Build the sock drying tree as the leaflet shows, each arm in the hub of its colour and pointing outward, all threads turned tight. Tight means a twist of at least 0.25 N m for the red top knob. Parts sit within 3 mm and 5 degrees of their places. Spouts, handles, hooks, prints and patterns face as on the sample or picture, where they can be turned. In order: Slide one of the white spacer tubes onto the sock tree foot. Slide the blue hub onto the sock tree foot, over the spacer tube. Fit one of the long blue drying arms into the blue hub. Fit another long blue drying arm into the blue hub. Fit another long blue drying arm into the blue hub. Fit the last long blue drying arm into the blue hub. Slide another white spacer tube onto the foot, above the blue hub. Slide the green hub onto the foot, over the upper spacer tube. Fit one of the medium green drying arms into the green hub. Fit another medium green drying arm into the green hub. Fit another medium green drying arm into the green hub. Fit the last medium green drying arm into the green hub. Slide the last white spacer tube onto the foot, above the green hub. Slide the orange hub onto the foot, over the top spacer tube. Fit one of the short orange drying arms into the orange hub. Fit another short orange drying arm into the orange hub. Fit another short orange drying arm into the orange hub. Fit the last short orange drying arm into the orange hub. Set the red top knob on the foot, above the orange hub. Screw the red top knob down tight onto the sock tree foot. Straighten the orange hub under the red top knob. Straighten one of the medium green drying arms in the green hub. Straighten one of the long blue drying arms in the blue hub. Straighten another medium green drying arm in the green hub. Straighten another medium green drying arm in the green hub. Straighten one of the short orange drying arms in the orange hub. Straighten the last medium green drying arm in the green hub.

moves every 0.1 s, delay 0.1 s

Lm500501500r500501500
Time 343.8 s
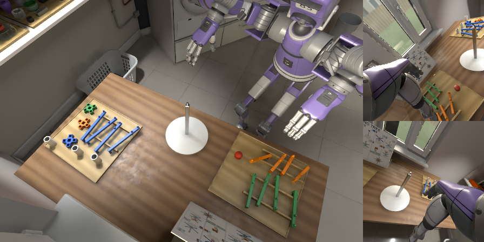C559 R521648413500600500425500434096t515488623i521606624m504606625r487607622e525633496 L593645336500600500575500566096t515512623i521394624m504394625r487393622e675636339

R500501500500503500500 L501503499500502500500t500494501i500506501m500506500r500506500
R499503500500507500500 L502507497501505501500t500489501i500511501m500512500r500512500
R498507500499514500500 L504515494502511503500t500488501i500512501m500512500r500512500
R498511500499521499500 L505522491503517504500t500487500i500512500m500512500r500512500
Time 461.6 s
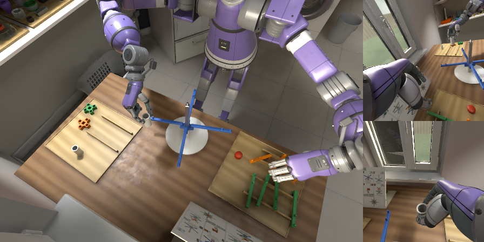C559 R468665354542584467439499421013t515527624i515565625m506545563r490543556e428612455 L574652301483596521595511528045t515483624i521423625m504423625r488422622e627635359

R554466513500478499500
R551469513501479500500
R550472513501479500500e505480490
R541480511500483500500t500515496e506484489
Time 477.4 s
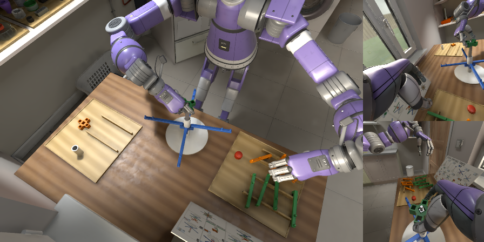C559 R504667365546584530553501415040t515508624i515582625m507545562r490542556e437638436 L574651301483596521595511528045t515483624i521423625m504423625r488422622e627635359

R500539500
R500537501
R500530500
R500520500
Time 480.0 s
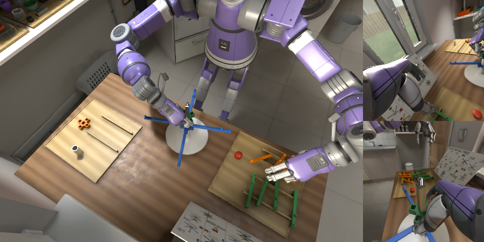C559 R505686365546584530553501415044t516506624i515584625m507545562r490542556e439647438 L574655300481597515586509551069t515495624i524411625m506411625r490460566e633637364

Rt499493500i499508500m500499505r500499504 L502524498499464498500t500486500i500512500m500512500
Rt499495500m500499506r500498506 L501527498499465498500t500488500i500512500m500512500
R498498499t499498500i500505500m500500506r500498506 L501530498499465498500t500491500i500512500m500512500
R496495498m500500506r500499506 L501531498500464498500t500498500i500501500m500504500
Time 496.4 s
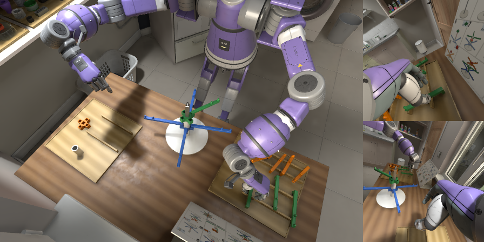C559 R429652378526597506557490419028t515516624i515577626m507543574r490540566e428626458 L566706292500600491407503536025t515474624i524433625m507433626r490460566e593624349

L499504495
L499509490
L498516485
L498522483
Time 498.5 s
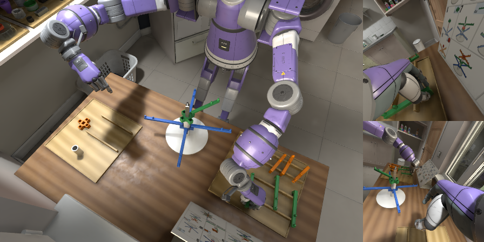C559 R429652378526596506557490419028t515516624i515577626m507543574r490540566e428626458 L565719285499600491407503536012t515469625i524442625m506442625r490460566e583636351

Lt501490498i499502499m500503499r500500499
Lt502482494i498505497m500507497r500500497
Lt503476491i498508496m500510495
Lt502479492i498510496r500500497
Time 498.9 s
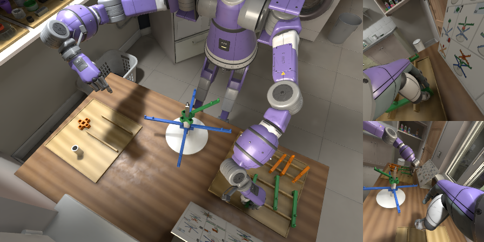C559 R429652378526596506557490419028t515516624i515577626m507543574r490540566e428626458 L565719285499600491407503536009t515466624i524443625m506442625r490460565e583636351

Li498511496m499511496r500500497
hold
Lr500500497
Lt502478491i497512495m500511494r500499497
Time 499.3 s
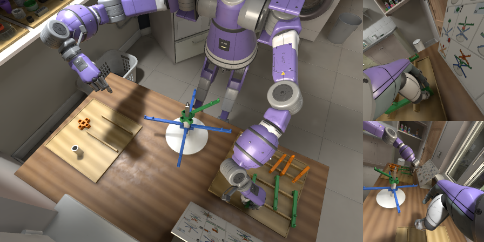C559 R429652378526596506557490419028t515516624i515577626m507543574r490540566e428626458 L565719285499600491407503536007t515465624i524443625m506443625r490460561e583636351

L500496500t503476490i497513495m500512494
L500491500t503475490r500499498
L499484502500502500500r500499498
L496480506500505500500e514478494
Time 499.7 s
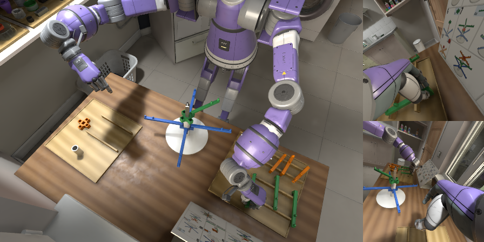C559 R429652378526596506557490419028t515516624i515577626m507543574r490540566e428626458 L565717285500600491407503536007t515465624i524443625m506443625r490459558e584635351

L492476511500512500500r500499499
L488475518501518500500
L483474526501525500500
L478477533500530500500
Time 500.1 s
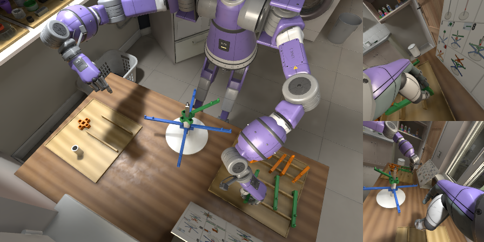C559 R429651378526596506557490419028t515516624i515577626m507543574r490540566e428626458 L561707291498600491416503554007t515465624i524443625m506443625r490457556e595622349

L475478538500533500500
L473477540501534499500e525485503
L471475543501535499500e521486503
L470476543500534500500e515485503
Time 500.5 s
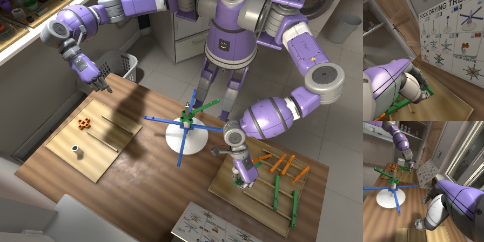C559 R429652378526596506557490419028t515516624i515577626m507543574r490540566e428626458 L551698304495600492444504583007t515465624i524443625m506443625r490457556e603616349

L468476546500534500500e511483503
L468475545500533500500e507483503
L468476546501534500500e504484503
L469478545501534500500e501485503
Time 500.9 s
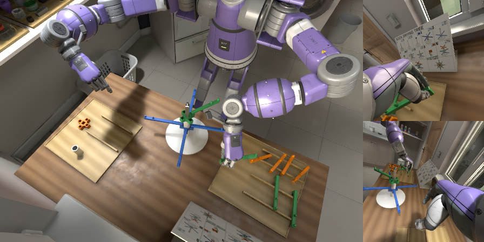C559 R429651378526597506557490419028t515516624i515577626m507543574r490540566e428626458 L538688322492600495489505599007t515465624i524443625m506443625r490457556e608609351

L468476544500534500500
L469478542500534500500
L471481540501533500500
L472482537501533500500e494486502
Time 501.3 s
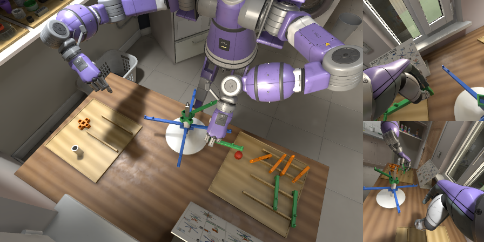C559 R429652378526596506557490419028t515516624i515577626m507543574r490540566e428626458 L525679339491600498537505593007t515465624i524443625m506443625r490457556e607604352

L475485533500531500500e492486502
L478489530500529500500e491489502
L482494525500522501500e493495500
L487501518501514501500e492499499
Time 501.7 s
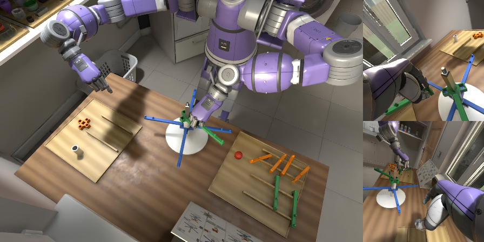C559 R429651378526597506557490419028t515516624i515577626m507543574r490540566e428626458 L514672353492600502573504568007t515465624i524443625m506443625r490457556e605598352

L492506512501508500500
L495503506
L498505503t502475490m499513493
hold
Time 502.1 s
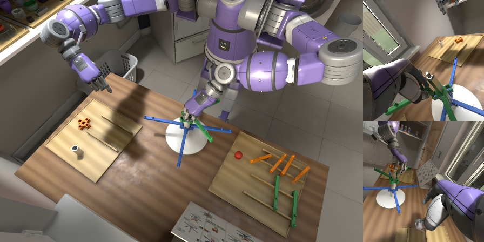C559 R429651378526597506557490419028t515516624i515577626m507543574r490540566e428626458 L509673359492600504582504557007t515465624i524443625m506443625r490457556e601599352

hold
hold
L500501499
L500502499
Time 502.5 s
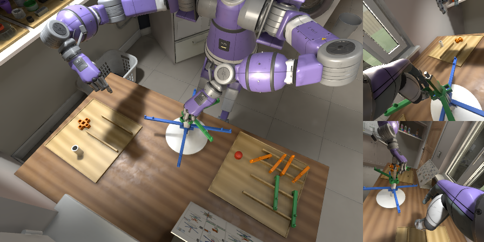C559 R429652378526596506557490419028t515516624i515577626m507543574r490540566e428626458 L509674359492600504582504557007t515465624i524443625m505443625r490457556e601599352

L500505499500501499500
L500507499
L500509500
L500509500
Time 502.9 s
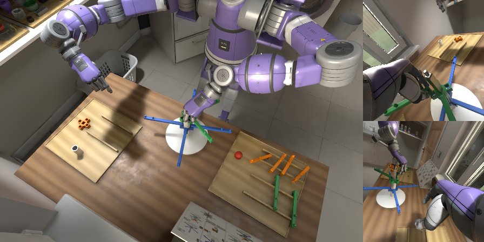C559 R429652378526596506557490419028t515516624i515577626m507543574r490540566e428626458 L509676359493600504582504556007t515465624i524443625m505443625r490457556e601600351

L500510500
L500512501
L500514501499499499500
L500514501
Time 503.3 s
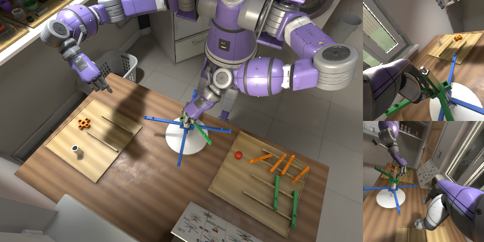C559 R429651378526597506557490419028t515516624i515577626m507543574r490540566e428626458 L509679359493600504582504556007t515465624i523444625m505443625r490457556e600603351

L500513501499499499500
L500512501499499499500
L500511501
L500512501t504474489i498511495m501511494
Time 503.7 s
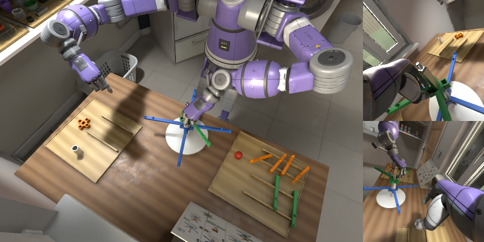C559 R429651378525597506557490419028t515516624i515577626m507543574r490540566e428626458 L509682359493600502582505557007t514466624i523444625m505443625r490457556e599605350

hold
hold
hold
L500507501500500499500e496501500
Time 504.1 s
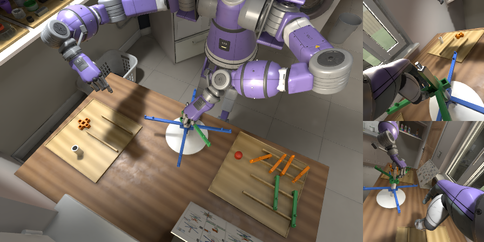C559 R429652378526597506557490419028t515516624i515577626m507543574r490540566e428626458 L509682359493600501582505558007t514466624i524445624m507444624r490457556e598605350

L501504502499501500500e499499500
L500500502498501500500
L501497502497501500500
L500495502497501500500
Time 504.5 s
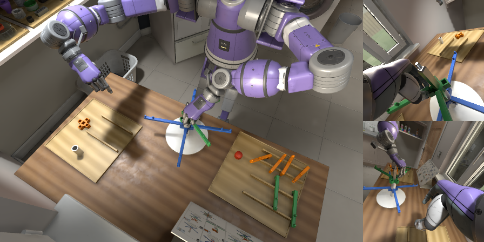C559 R429652378526596506557490419028t515516624i515577626m507543574r490540566e428627458 L509681359493600500582506557007t515465624i524444624m507443624r490457556e598604350

L500495501498501500500
L500496500
L500498500499500499500
hold
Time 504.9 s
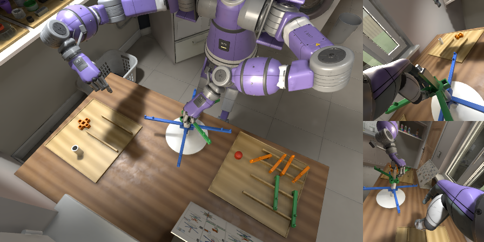C559 R429651378526597506557490419028t515516624i515577626m507543574r490540566e428626458 L509680359494600497582507556007t515465624i524444625m507443624r490457556e598603350

hold
hold
L500499500499500500500
L499498501498500499500
hold
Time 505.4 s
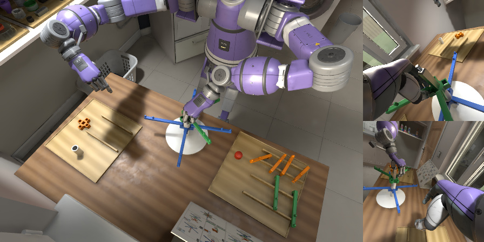C559 R429651378526597506557490419028t515516624i515577626m507543574r490540566e428626458 L509680359494600496582507556007t515466624i524444625m507443624r490457556e597603350

hold
hold
L500499500499500499500
L500498501498500499500
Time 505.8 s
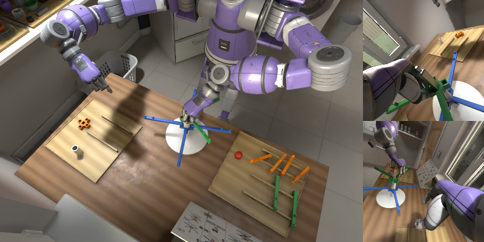C559 R429651378526597506557490419028t515516624i515577626m507543574r490540566e428626458 L509679359495600495583507556007t515465624i524444625m507443624r490457556e597602350

hold
hold
hold
L500505498506501501500
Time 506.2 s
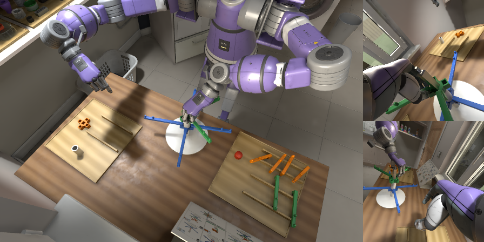C559 R429652378526596506557490419028t515516624i515577626m507543574r490540566e428626458 L509679359496600493583507556007t515465624i524444625m507443624r490457556e596602350

L500509496511502502500t501481493i498509497m499509496
L501508497509501502500t500493498i499503499m499503499
Lt500501500i500499500m500499500
L500501500t500501500i500499500m500499500
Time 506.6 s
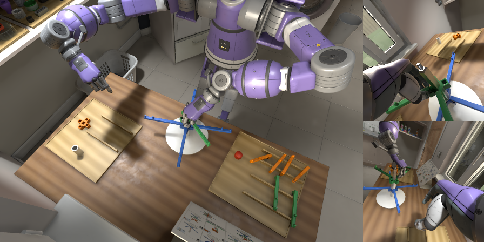C559 R429651378526597506557490419028t515516624i515577626m507543574r490540566e428626458 L509681359493600504583504555008t515466624i524443625m507443625r490457556e599604350

Lt500501500i500498500m501498500
Lt500502500i500497500m500498500
Lt500505500i500494500m500494500r500501501
Lt500506500i500494500m499494500r500501505
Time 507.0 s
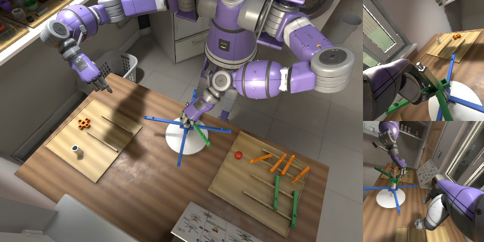C559 R429652378526596506557490419028t515516624i515577626m507543574r490540566e428626458 L509682359493600504583503555013t515469624i524440625m507440625r490457556e599604350

Lt500503500i500495500r500502506
Lm500497500r500502506
L500499500m500499500r500501505
L501496499
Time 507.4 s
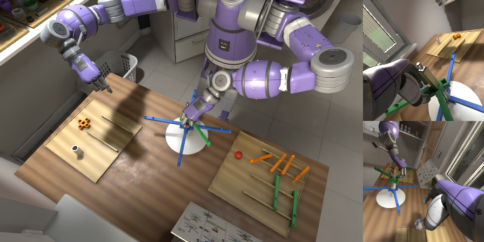C559 R429652378526596506557490419028t515516624i515577626m507543574r490540566e428626458 L509682359493600504583503555023t515473624i524435625m507434625r490460563e599604350

L502492497r500500502
L504484492500501500500r500500501
L507477486501502500500e514479507
L511468478500503500500
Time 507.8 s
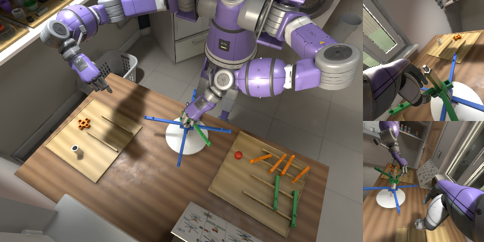C559 R429652378526596506557490419028t515516624i515577626m507543574r490540566e428626458 L510677357493600504584504554023t515473624i524434625m507434625r490460566e601602351

L514463473500505500500i500499500m500499500
L516463470500505500500e529486511
L515464470500505500500e527494509
L512473477501504500500e519499506
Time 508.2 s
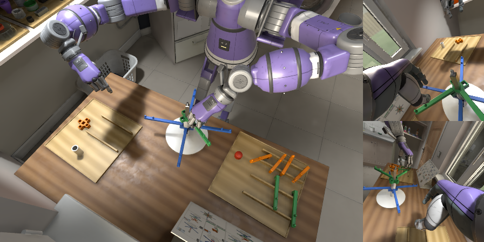C559 R429652378526596506557490419028t515516624i515577626m507543574r490540566e428626458 L517661344493600504587504549024t515473624i524434625m507433625r490460566e614592357

L508482485501503500500
L503491493500502500500
L501496497
hold
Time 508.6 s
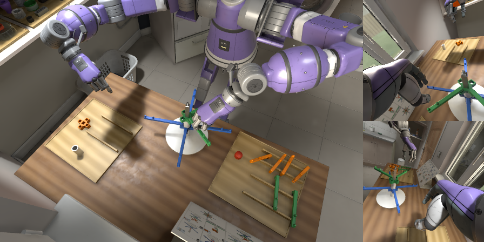C559 R429651378526597506557490419028t515516624i515577626m507543574r490540566e428626458 L519656340493600505589504546024t515473624i524434625m507433625r490460566e617592358

L500501500
hold
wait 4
B500502496
B502507486
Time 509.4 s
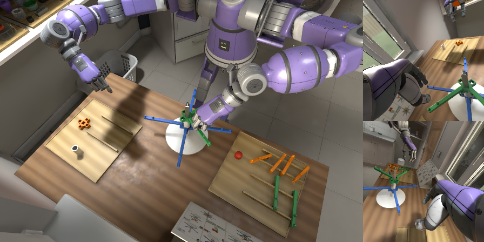C559 R429652378526596506557490419028t515516624i515577626m507543574r490540566e428626458 L519656340493600505589504546024t515473624i524434625m507433625r490460566e617593358

B504515470
L501501499 B506523455
B508529443
B509532436
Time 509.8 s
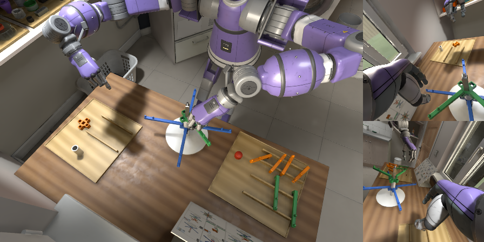C559 R427652384526596504551490415028t515516624i515577626m507543574r490540566e432626463 L514656340494600506592503539024t515473624i524434625m507433625r490460566e613593350

B509533434
B509532435
B508528443
B507523453
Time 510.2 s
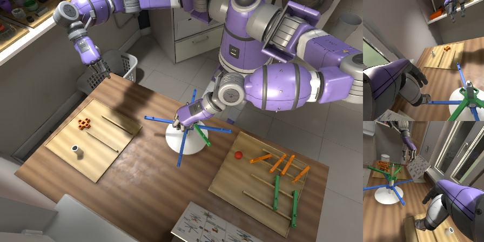C559 R425651399526597499535490407028t515516624i515577626m507543574r490540566e445626476 L503656339495600507598503522024t515473624i524434625m507433625r490460566e602593331

B504516467
B502508483
hold
hold
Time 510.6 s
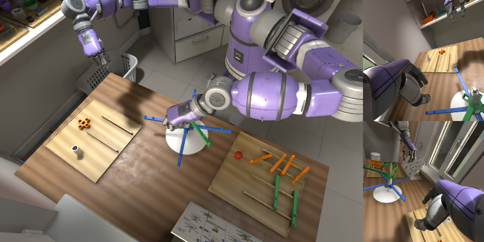C559 R425652407526597496525490404028t515516624i515577626m507543574r490540566e453626482 L497656339496600507599503511024t515473624i524434625m507433625r490460566e594593321

hold
hold
hold
hold
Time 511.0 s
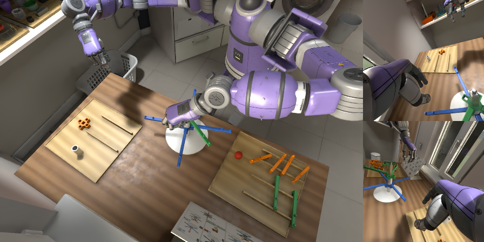C559 R425652407526596496525490404028t515516624i515577626m507543574r490540566e453626482 L496656340496600507599504511024t515473624i524434625m507433625r490460566e594593321

hold
L504504496500504500500
L510510490500508500500
L520518481500512500500
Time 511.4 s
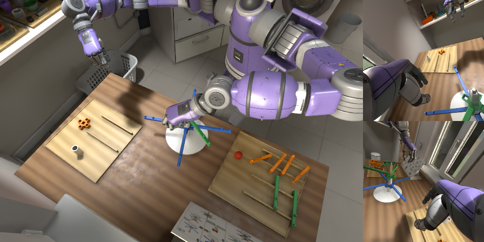C559 R425652407526596496525490404028t515516624i515577626m507543574r490540566e453626482 L497656339496600507599504510024t515473624i524434625m507433625r490460566e595593321

L529523475500516500500
L538528470500517500500
L543530469500517500500
L548531469500514499500e539526503
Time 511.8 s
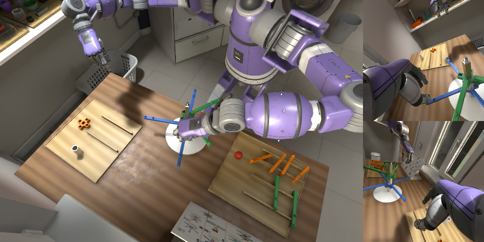C559 R425652407526596496525490404028t515516624i515577626m507543574r490540566e453626482 L508665331497600508599504490024t515473624i524434625m507433625r490460566e606604319

L551531472500511499500e539520507
L553529474500509500500
L553528476500507500500
L554528477500505499500
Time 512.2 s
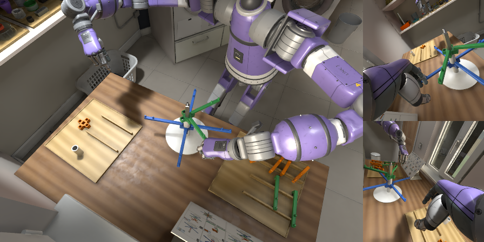C559 R425651407526597496525490404028t515516624i515577626m507543574r490540566e453626482 L532679319499600509596504472024t515473624i524434625m507433625r490460566e626616324

L554526478
L556525480
L556525481500501500500
L557524482
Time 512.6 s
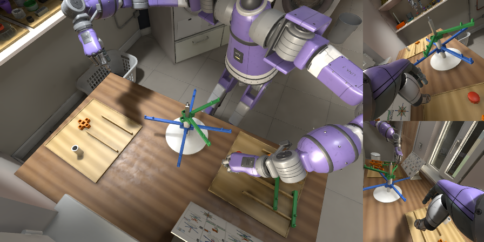C559 R425652407526596496525490404028t515516624i515577626m507543574r490540566e453626482 L552688312499600509595504469024t515473624i524434625m507433625r490460566e636620329

L559524484
L559523486499500499500e522506518
L559522487e519508518
L555520490500500499500
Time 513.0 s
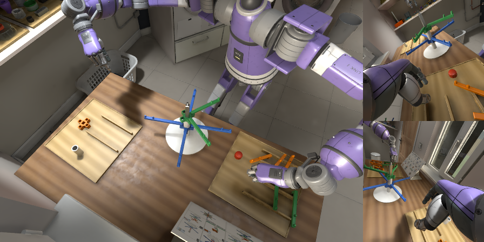C559 R425652407526596496525490404028t515516624i515577626m507543574r490540566e453626482 L576698306499600509595504469024t515473624i524434625m507433625r490460566e646622337

L547516492
L535513495
L524508497
L511504499
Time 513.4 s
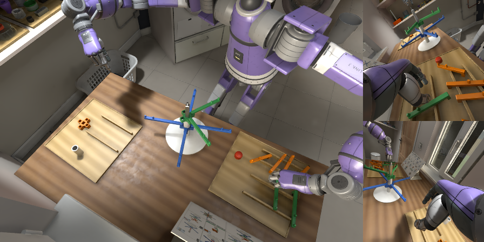C559 R425651407526597496525490404028t515516624i515577626m507543574r490540566e453626482 L596705303499600509595503469024t515473624i524434625m507433625r490460566e652624342

hold
hold
hold
hold
hold
